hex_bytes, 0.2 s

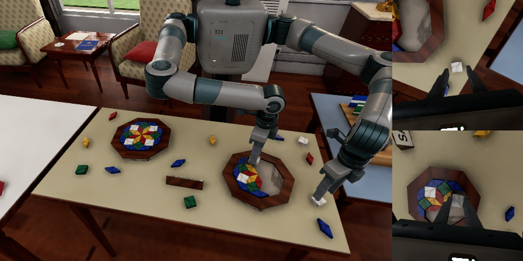R 226 633 536, 0 100 -1, 50 1 87, 34. L 426 638 388, -1 100 0, 91 1 41, 51. Base. Camera 695, 0 68 73, 100 -1 0

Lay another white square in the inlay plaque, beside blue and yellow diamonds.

8187F7804800800800CFA8107F57FC800800800992800800800
